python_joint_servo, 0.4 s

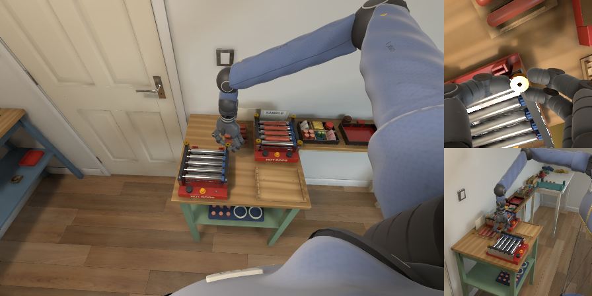R joints 94 40 -122 103 -61 -4 -70, 719 -262 101, 0 -1 -100, -76 -65 1, 21, tips 0 -22 159, 15 21 160, -15 21 160. Torso joints 879. Base. Head -19 51. Camera 130 -32 868, 59 -20 -78, -33 -94 0
arm.servo_j([1.636, 0.700, -2.126, 1.801, -1.067, -0.071, -1.213])
arm.gripper.move(0.021)
arm.move_thumb(0.000, -0.022, 0.159)
arm.move_index(0.015, 0.021, 0.160)
arm.move_middle(-0.015, 0.021, 0.160)
torso.move(0.879)
base.move(0.000, 0.000, 0.000)
head.move(-0.333, 0.887)

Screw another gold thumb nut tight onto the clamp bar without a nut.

arm.servo_j([1.698, 0.668, -2.234, 1.815, -0.985, -0.044, -1.986])
arm.gripper.move(0.020)
torso.move(0.880)
